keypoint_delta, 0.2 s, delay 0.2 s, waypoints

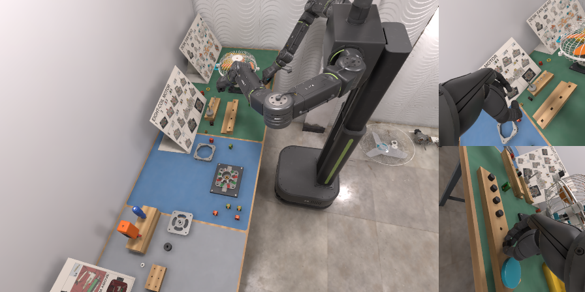R 205 1091 1239, -13 98 17, -90 -4 -44, 8, tips 13 27 104, 20 48 105, 6 47 105, -8 34 49, -18 33 44. L -43 816 890, 6 99 13, 89 0 -46, 12, tips 14 -22 90, 15 -56 92, 5 -37 62, -8 -34 55, -18 -34 49. Base. Camera 1127, -8 82 57, 100 9 0

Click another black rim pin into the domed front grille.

R498482499495499497509500504t500510497i498494498m499495498r500501498l500501499 L501500500495499501503499497t500500500i500500500m500500500r500500500l500500500 B500500500
